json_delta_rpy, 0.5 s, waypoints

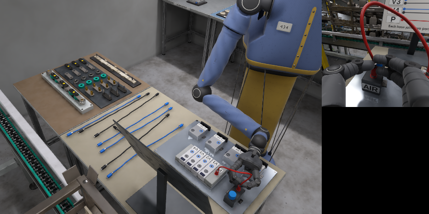R 792 -112 87, 96 -23 -13, -23 -97 1, 0, tips 0 -13 159, 15 4 161, -15 12 161. Base. Camera 1529 -246 1087, -73 -23 -65, -31 95 2

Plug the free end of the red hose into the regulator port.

{"arm": {"position": {"x": -2.9, "y": -3.5, "z": -18.9}, "rotation": {"roll": -0.1, "pitch": 0.2, "yaw": 0.1}, "thumb": {"thumb_x": 0.0, "thumb_y": 20.8, "thumb_z": -14.9}, "index": {"index_x": 0.0, "index_y": -16.9, "index_z": -12.2}, "middle": {"middle_x": 0.0, "middle_y": -19.8, "middle_z": -12.0}}}
